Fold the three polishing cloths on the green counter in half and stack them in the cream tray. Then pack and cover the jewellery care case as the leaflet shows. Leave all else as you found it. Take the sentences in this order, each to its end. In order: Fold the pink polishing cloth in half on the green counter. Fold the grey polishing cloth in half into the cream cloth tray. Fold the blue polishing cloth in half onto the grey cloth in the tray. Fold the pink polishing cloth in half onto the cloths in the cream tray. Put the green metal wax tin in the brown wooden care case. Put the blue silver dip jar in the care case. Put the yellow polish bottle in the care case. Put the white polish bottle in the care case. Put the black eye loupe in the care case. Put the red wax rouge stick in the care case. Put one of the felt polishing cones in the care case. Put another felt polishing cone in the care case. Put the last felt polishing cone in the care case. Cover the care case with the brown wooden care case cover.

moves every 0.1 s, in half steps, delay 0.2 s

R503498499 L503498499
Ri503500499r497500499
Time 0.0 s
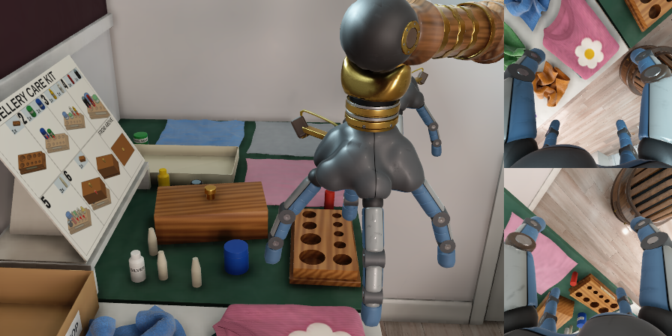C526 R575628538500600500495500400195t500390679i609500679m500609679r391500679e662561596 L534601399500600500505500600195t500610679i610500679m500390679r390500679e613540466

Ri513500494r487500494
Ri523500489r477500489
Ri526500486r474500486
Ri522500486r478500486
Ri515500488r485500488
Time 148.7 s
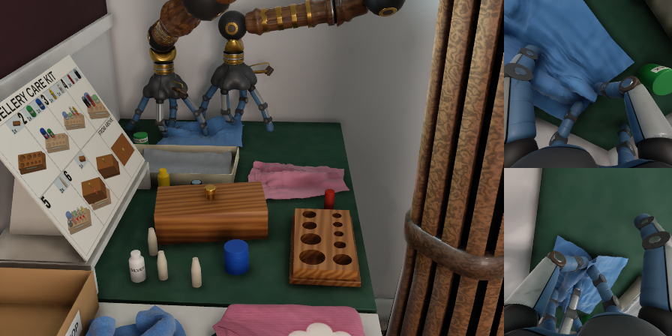C526 R485649640500600500455500411000t500488674i615500677m500508673r384500677e587556625 L434658644499600498484498401034t500528676i616500676m500474675r376500674e476545558

hold
Lt500497499
hold
Lm500501500
hold
Lt500497500
Lm500501500
hold
Lt500497499m500502500
Lt500497499
hold
Lt500496499
Lm500502499
hold
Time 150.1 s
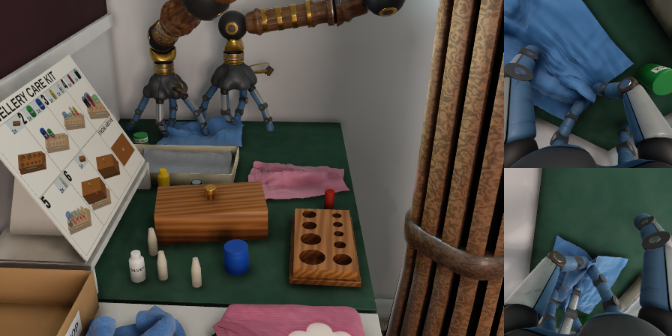C526 R485649640500600500455500411000t500488674i615500677m500508673r384500677e587556625 L434658644499600498484498401029t500526676i616500676m500476675r376500674e476545558

hold
hold
Lt500495498i502500500m500505498r493500496
Lt500490495i503500499m500513493
Lt500488494i501500500m500515492
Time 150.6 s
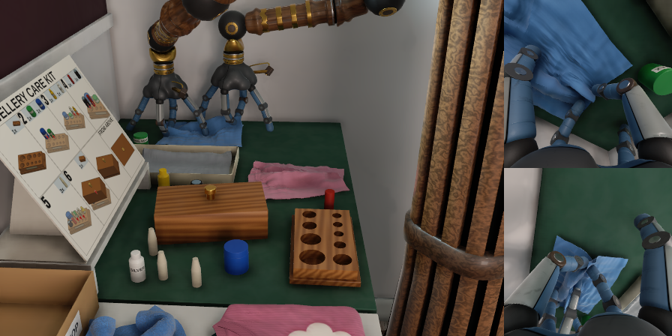C526 R485649640500600500455500411000t500488674i615500677m500508673r384500677e587556625 L434658644500600498484498401026t500523676i616500676m500478674r376500674e476545558

Lt500491496m500512494r497500498
Li499499500
Lt500497500
Lt500496499m500504499
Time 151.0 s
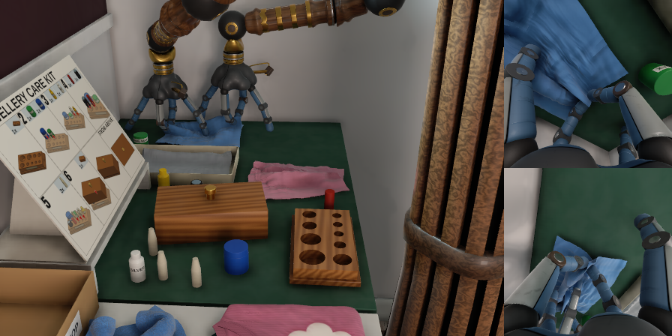C526 R485649640500600500455500411000t500488674i615500677m500508673r384500677e587556625 L434658645500600499483499401001t500512671i617501676m500491668r372500672e476545558

Lt500494498i499499501m500506498
Lt500491497m500509498
Lt500489497m500510497
Lt500488496m500512496
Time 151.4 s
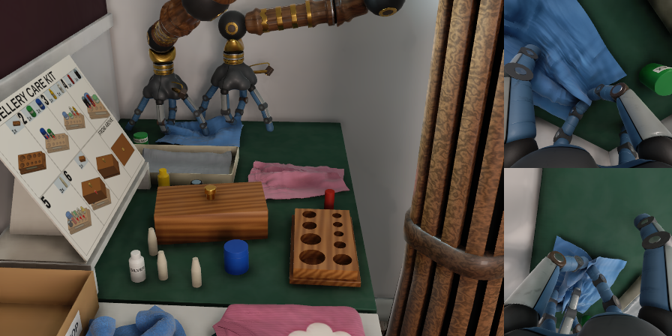C526 R485649640500600500455500411000t500488674i615500677m500508673r384500677e587556625 L434658644500600499483499401000t500512673i617501676m500493668r373500672e476545558

Lt500487494m500513494
Lt500487493m500515492
Lt500486492m500516491
hold
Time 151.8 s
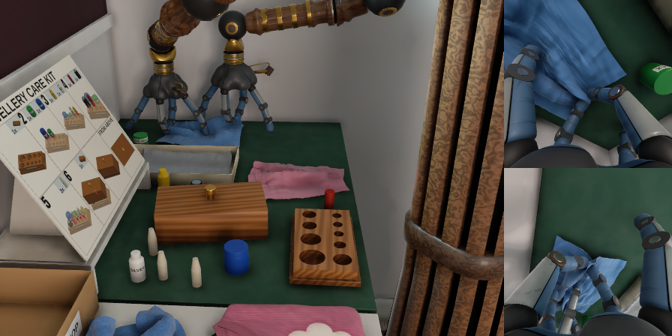C526 R485649640500600500455500411000t500488674i615500677m500508673r384500677e587556625 L434658645500600499484499401000t500510676i616500677m500492673r373500672e475545558

hold
R503494499 L505498494
R503490499502498501500 L506492492
R503482499502496501500 L506480492503502499500
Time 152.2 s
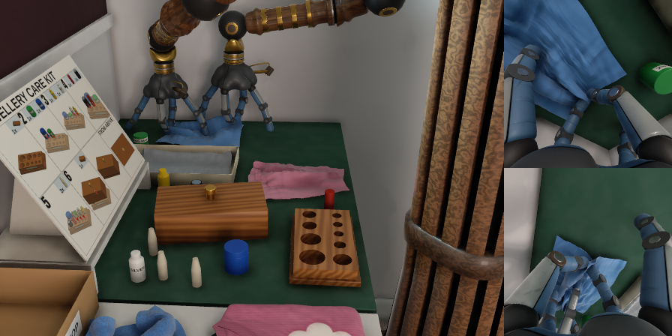C526 R485649640500600500455500411000t500488674i615500677m500508673r384500677e587556625 L434658645499600499483499401000t500509676i616500677m500491674r373500672e476545558

R503476499500494500500 L504470493
R502472496500492500500 L505462491
R503472495501492498500 L505460491500502500500
R504470493500494500500 L504460493500504500500
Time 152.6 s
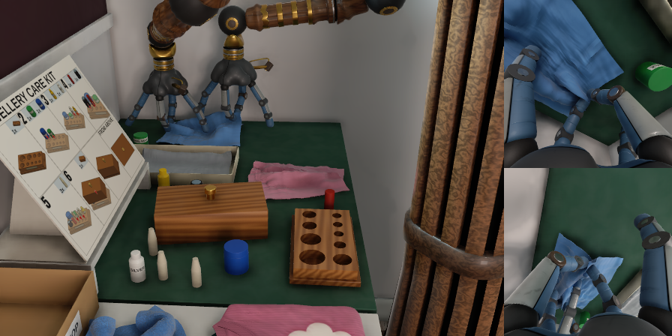C526 R485645640499600500459500409000t500488674i615500677m500508673r384500677e588555626 L434654644500600500483500402000t500510677i616500677m500491674r373500672e470546552

R503470490498494499500 L504462493501504498500
R501470489498494499500 L503462490500504500500
R500470487500494500500 L500462487500504500500
R503472486500496500500 L501464485500506500500
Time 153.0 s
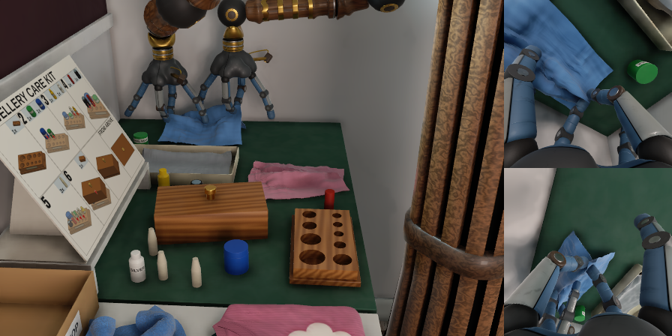C526 R485640639500600500463500407000t500488674i615500677m500508673r384500677e589554628 L435647643500600500480500402000t500510677i616500677m500491674r373500672e464546546

R501474485500496500500 L502464483
R503474486500496500500e495486506 L502464483500504500500e483488489
R503474486 L502466483498504499500e485484490
R503474486500498500500 L502468483499504497500
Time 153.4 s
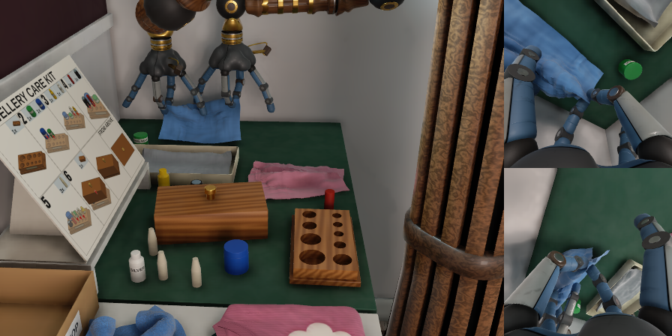C526 R485633635500600500467500406000t500488674i615500677m500508673r384500677e589553629 L434638640499600501477500403000t500510677i616500677m500491674r373500672e459546540

R502474483500496500500 L502468483
R502474483 L500468482500502500500
R501476480498498499500 L499468479
R501476480 L500470478500502500500
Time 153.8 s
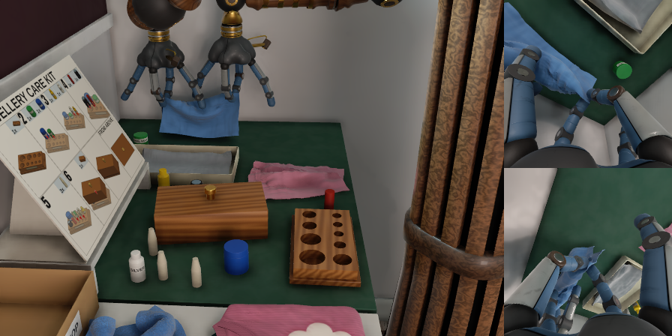C526 R485628632500600501469501405000t500488674i615500677m500507673r384500677e590551631 L434631636500600501474501403000t500510677i616500677m500491674r373500672e455544534

R501476480500498500500 L499472475500504500500
R502478479500498500500 L499472475
R503478477500498500500 L499472475
R503478477500498500500 L500472473
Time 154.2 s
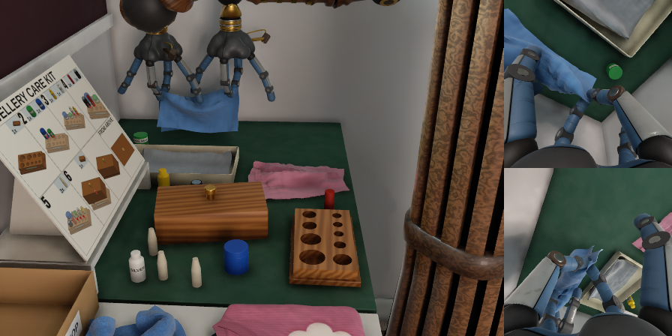C526 R484623628500600501470500405000t500488674i615500677m500507673r384500677e589550631 L433625631500600501472501404000t500510677i616500677m500491674r373500672e451544528

R500480478 L500474473498502499500
R502482479 L499476475
R503484481 L499480479e491490491
R502490488 L501486485
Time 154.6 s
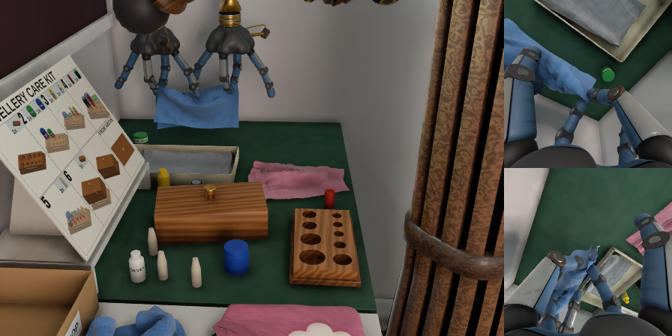C526 R484619623500600501471501404000t500488674i615500677m500507673r384500677e589550631 L433620626500600501472501404000t500510677i616500677m500491674r373500672e448544522

R502494492 L503492490
hold
hold
hold
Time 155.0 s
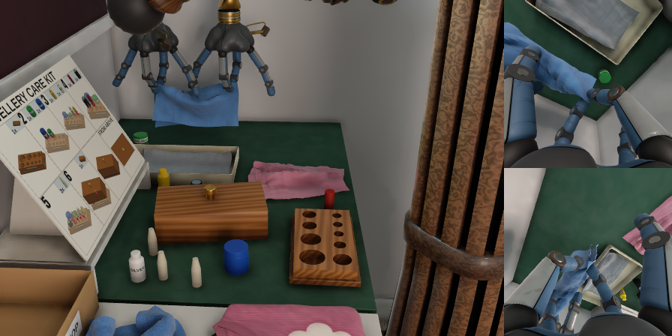C526 R484617620500600501471500404000t500488674i615500677m500507673r384500677e588550631 L432617623500600500471500404000t500510677i616500677m500491674r373500672e446543519

hold
hold
L501498503
L501500503
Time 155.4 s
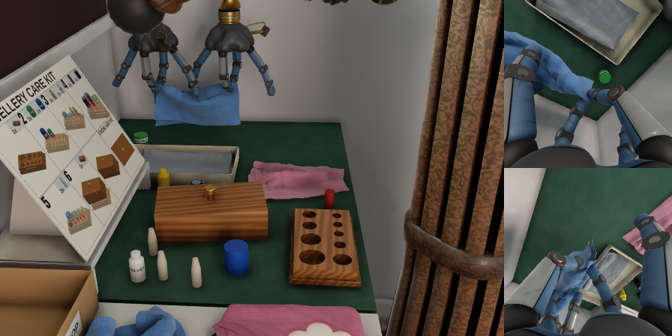C526 R484617620500600500471500404000t500488674i615500677m500507673r384500677e588550631 L432617623500600500471500404000t500510677i616500677m500491674r373500672e446543519

hold
L504498500
hold
hold
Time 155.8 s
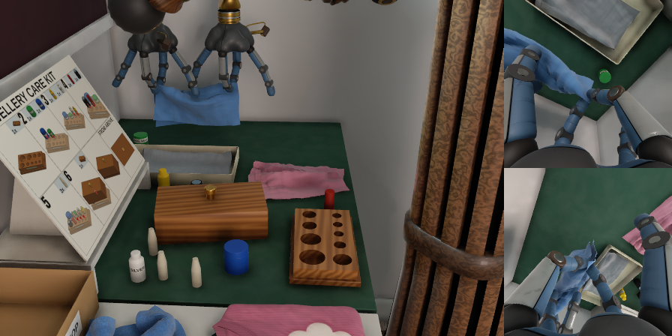C526 R484617620500600500471500404000t500488674i615500677m500507673r384500677e588550631 L432618623500600500472500404000t500510677i616500677m500491674r373500672e446543519

hold
hold
hold
hold
hold
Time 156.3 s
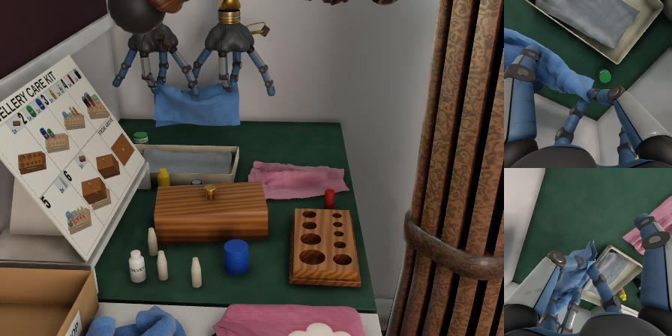C526 R484617620500600500471500404000t500488674i615500677m500507673r384500677e588550631 L432618624500600500471500404000t500510677i616500677m500491674r373500672e446543519

R503498495 L503496495
R501496489 L502496488
R501496480 L500496478
R501494471500498500500 L499494470
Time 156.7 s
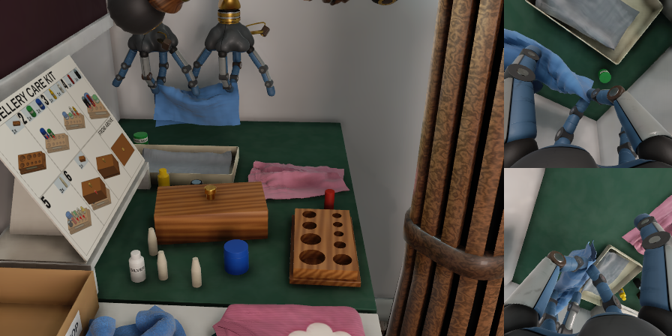C526 R484617620500600500471500404000t500488674i615500677m500507673r384500677e588550631 L432617623500600500471500404000t500510677i616500677m500491674r373500672e446543519

R499494463 L498490465
R498494461497500501500 L497490462497500501500
R499496459 L498492461
R501496460497500501500e486498493 L499494459497500501500
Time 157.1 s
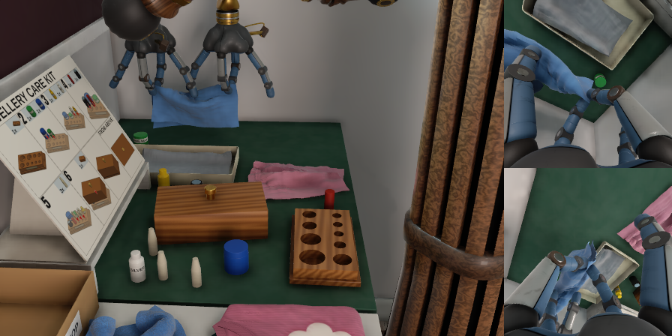C526 R483616613500600500472500404000t500488674i615500677m500507673r384500677e587550629 L431616616500600500472500404000t500510677i616500677m500491674r373500672e445545513

R499496459 L497496458497500501500
R499496459496498500500 L497496458496500500500e493498478
R499498459 L497496458e491496478
R499498459496500500500 L498496461496500500500
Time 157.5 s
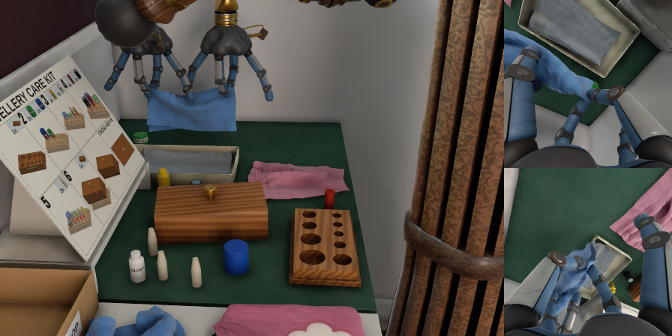C526 R482616604499600498472498404000t500488674i615500677m500507673r384500677e585551628 L430616607499600498471498404000t500510677i616500677m500491674r373500672e444546505

R499498459496500500500 L498500461496500500500
R499500459496500500500 L496500460496500500500
R499500459495500502500 L497500458494500499500
R497500458493500501500 L497498458493502501500
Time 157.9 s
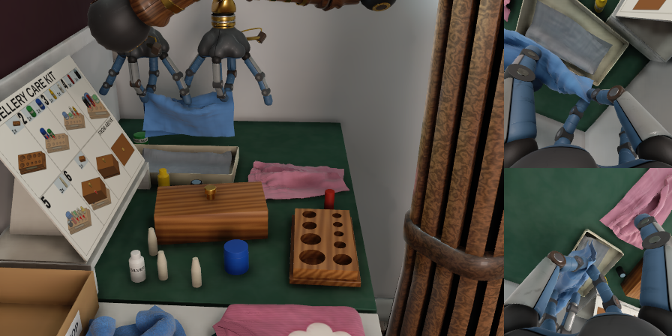C526 R481615596500600496472496404000t500488674i615500677m500508673r384500677e583553625 L429616600499600496472496404000t500510677i616500677m500491674r373500672e442546498

R498500461493500501500 L499500459491502500500
R498502461493500501500 L496500460491500500500
R501502460491500500500 L497502462491500500500
R501502460490500502500 L498502461491502500500
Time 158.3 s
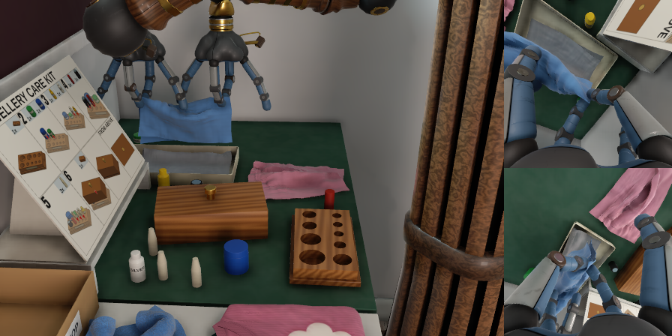C526 R480616587500600491472491404000t500488674i615500677m500508673r384500677e581555622 L428616590499600491471491405000t500510677i616500677m500491674r373500672e442547492

R499504463490500502500 L497504462490502502500
R500508464488500501500 L498506465488502501500
R500514464487500500500 L498510465487502500500e493488505
R501518467486500502500 L499514468484500501500e486474509
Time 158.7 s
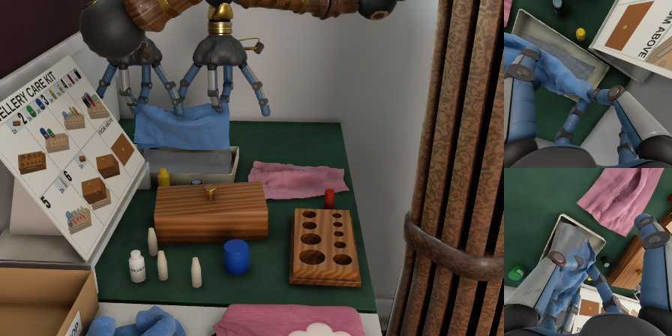C526 R479617577499599483472484405000t500488674i615500677m500508673r384500677e580557619 L426617581499599484470484406000t500510677i616500677m500491674r373500672e442547488

R500518473486500502500 L499516472484500501500e484466514
R501518476486500502500 L499514477487502500500e489476517
R502514483490500502500 L500510482491502500500
R503508490495500502500 L503506490494500499500
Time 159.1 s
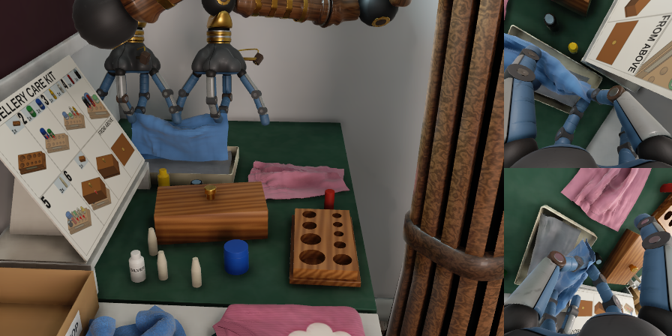C526 R479621571499597474472475407000t500488674i615500677m500508673r384500677e581561615 L426620574498597474469475408000t500510677i616500677m499491674r373500672e439543489

L503500495
R504498497
L503498499
hold
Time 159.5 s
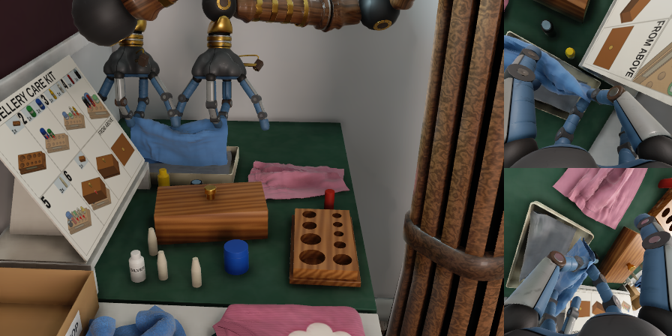C526 R479623568498595469472470409000t500488674i615500677m500508673r384500677e581563614 L425622571499595469469471410000t500510677i616500677m499492674r373500672e439542490

hold
hold
hold
hold
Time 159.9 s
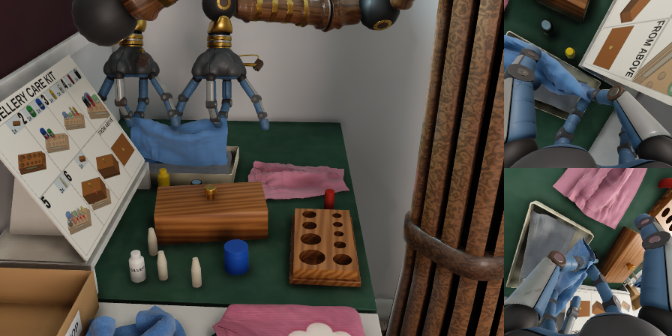C526 R479623568498595469472470409000t500488674i615500677m500508673r384500677e581563614 L425622571499595469469471410000t500510677i616500677m499492674r373500672e439542490

R503502499 L503500499499500502500
R504504497498500499500 L501502498
R504508497496500500500 L502506496497500501500
R504512497496500500500 L500510496495500502500
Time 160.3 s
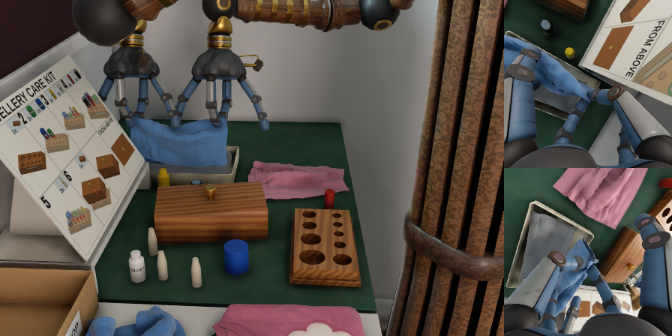C526 R479623568499595469472470409000t500488674i615500677m500508673r384500677e581563614 L425623571498595469469470410000t500510677i616500677m499492674r373500672e439542490

R504516497496502500500 L499514497493500501500
R503518499495502502500 L499516497
R503518499 L501518498497500501500
R503518499 L501518498
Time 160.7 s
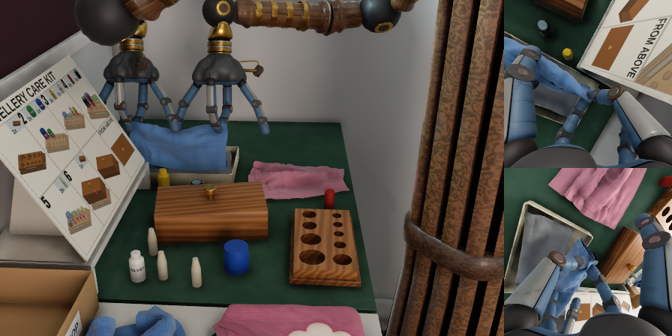C526 R479627567499594466472467410000t500488674i615500677m500508673r384500677e582564613 L424626571498594465469466411000t500510677i616500677m499492674r373500672e439542492

R504518502e494496499 L503518499
R504518505 L502518501
R503516508 L503518504
R504518509 L503518504502502501500
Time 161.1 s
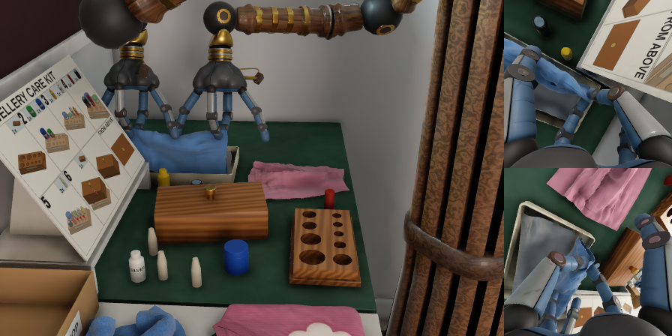C526 R479631568498594465472466411000t500488674i615500677m500508673r384500677e583566612 L424630570498593464469466411000t500510677i616500677m499492674r373500672e440544494

R503516511503500499500 L503516504
R503514511 L504514505503500499500
R503512511 L503514506
R503514511502500501500 L503514508504500502500
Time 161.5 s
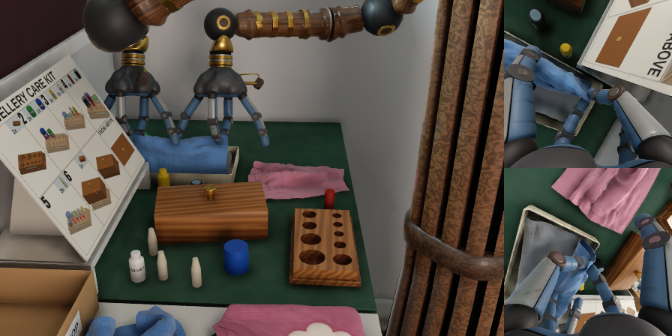C526 R479635570499594465471466410000t500488674i615500677m500508673r384500677e583566612 L424634571498594465468466412000t500510677i616500677m499492674r373500672e441546495

R503514513504500500500 L503514511504500502500
R503512513504500500500 L503512513
R504512513504500500500 L503510513503500499500
R505512516504500500500 L504510513504500500500
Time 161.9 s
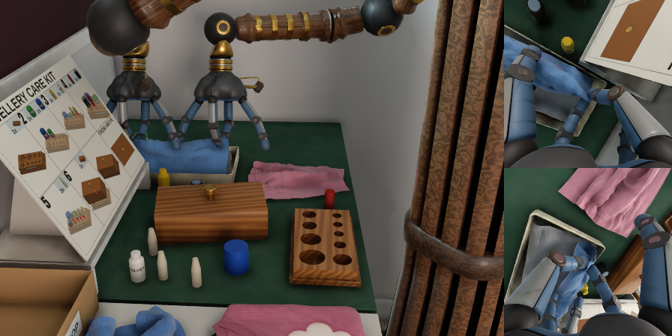C526 R479639573499594467472468410000t500488674i615500677m500508673r384500677e583566612 L424638574498594467468468411000t500510677i616500677m499492674r373500672e443547496

R503510515504500500500 L503512515
R504510513504500500500 L505512516504500502500e501498523
R504510513504500500500 L505510516e502498521
R505510516504500500500 L503508515504500500500
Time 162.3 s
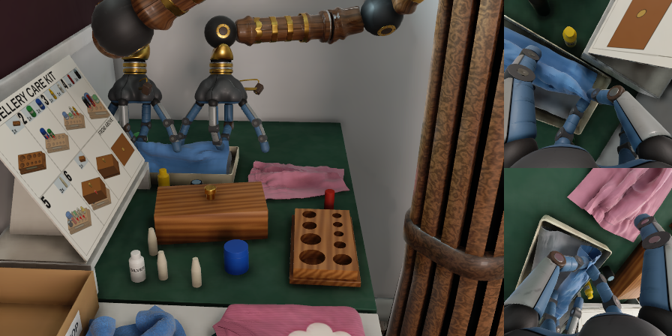C526 R479641576499595470472471409000t500488674i615500677m500508673r384500677e583566612 L424641577498595469469470410000t500510677i616500677m499492674r373500672e444548499

R504510518504500500500 L503508515
R503510515504500500500 L503510515504500500500
R503508515504500502500 L503510515504500500500
R503508515504500502500 L503508515504500500500
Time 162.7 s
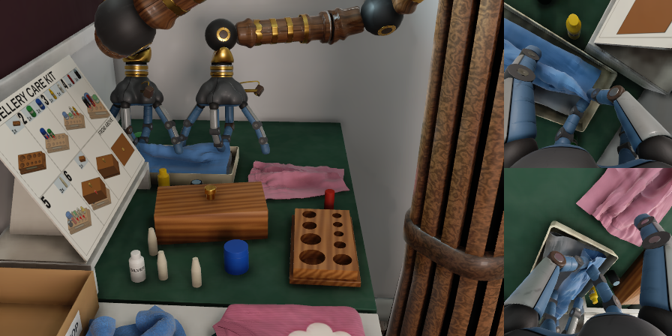C526 R479644580499596473472474408000t500488674i615500677m500507673r384500677e583566612 L424644581498596471469472409000t500510677i616500677m499492674r373500672e444549501

R502508517504500500500 L503506515504500500500
R502508517504500500500 L503506515506500501500
R505508516504500500500 L502508517506500501500
R505508516504500500500 L502506517504500500500
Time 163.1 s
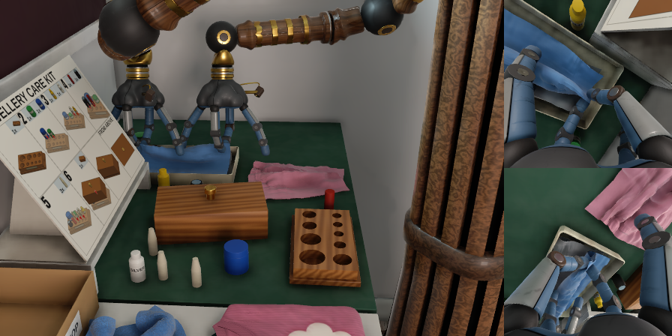C526 R479647584499597476472477407000t500488674i615500677m500507673r384500677e583566612 L425646585499597474468475408000t500510677i616500677m499492674r373500672e445550504

R503506515 L503504515504500500500
R504504513503500499500 L504504513504500500500
R504502509 L504504509504500500500
R503502504502500501500
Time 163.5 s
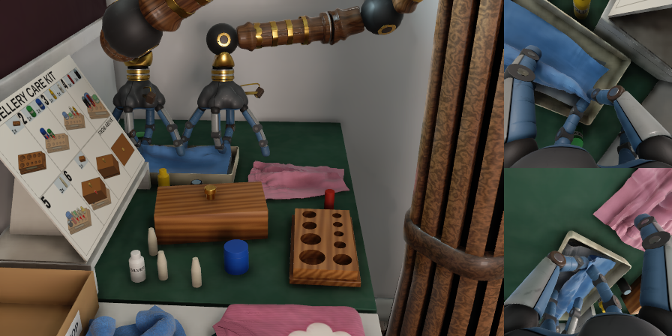C526 R479649587499598478472479406000t500488674i615500677m500507673r384500677e584565613 L425648589499598478469479408000t500510677i616500677m499491674r373500672e446551505

R504500502 L503498499
hold
hold
hold
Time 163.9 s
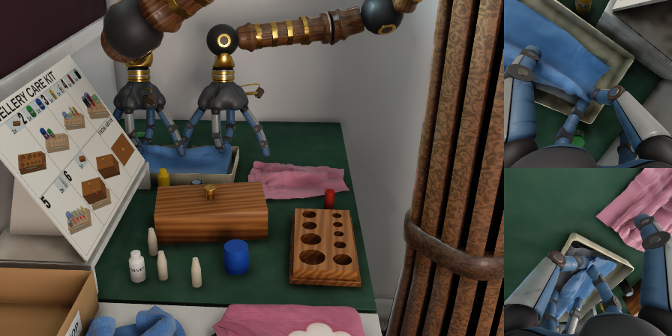C526 R480649588499598479472480406000t500488674i615500677m500507673r384500677e584565613 L425649590499598479468480407000t500510677i616500677m499491674r373500672e447551505

R502500501502500501500t500508496i503500499m500489493r497500499 L504500502t500488492i503500499m501514491r496500497
R503500504t500500499i514500493m500499499r487500493 L504500502502500501500t500497497i514500492m501504497r495500496
R502500505503500499500t500491503i520500489m500512504r475500485 L504500502504500500500t500508501i523500486m501491503r487500490
R503502506504500500500t500488504i522500487m500516506 L503502504t500511502i519500488m500487505
R504502505504500500500t500489504i518500487m500516506r485500489 L503502504503502499500t500512503i516500489m500485506
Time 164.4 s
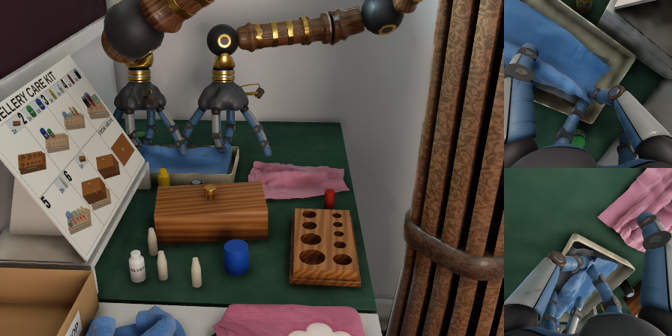C526 R480650589499598480472481406001t500487675i623500674m500508673r377500673e584565613 L425649590499598480469481407000t500511677i623500673m500492674r373500672e447551506

R503500504t500495502i512500490m500508503r490500492 L503500504t500506501i511500491m500492503r492500494
R501498503502500501500r494500495 L502498501502500501500i507500494
L503498499t500499500r494500495
Li503500497r495500496
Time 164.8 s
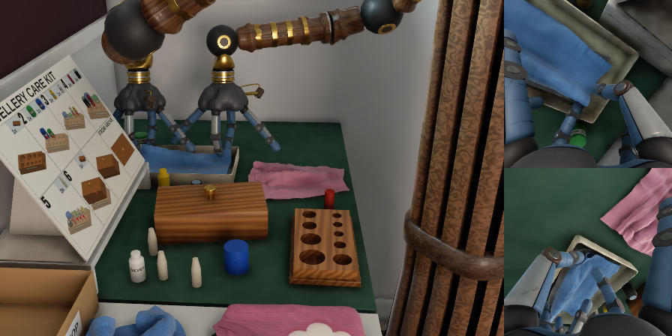C526 R480650590499598482472483406028t500476679i644500659m500523679r356500659e583565613 L425650591499598482468483407025t500522679i644500659m500478679r365500667e447552505

Lr495500496
Li504500496r495500496
Lr495500496
Lr495500495
